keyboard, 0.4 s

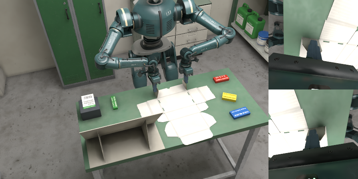R 55 1248 1250, 6 99 -16, -30 17 94, 0. L 264 1249 1318, 4 99 -15, 30 -16 -94, 0. Base. Camera 2122, -4 70 71, 100 6 0

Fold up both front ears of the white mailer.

R> d27 f20 w8 l1 L> a28 f20 s8
